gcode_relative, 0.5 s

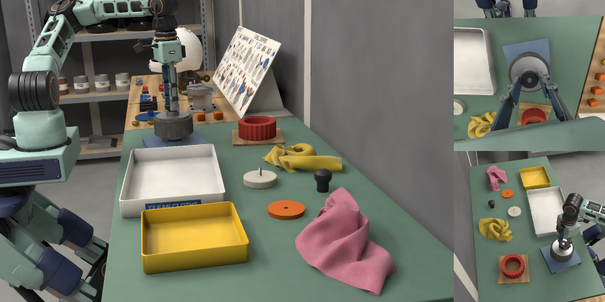R 387 131 143, 0 0 -100, -27 96 0, 43. Base. Camera 378 -1388 480, 11 94 -31, 99 -12 -4

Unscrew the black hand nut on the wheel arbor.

G91 G1 X-0.1 Y-0.3 Z0.1 A-0.1 B-0.1 C57.8 S33.3
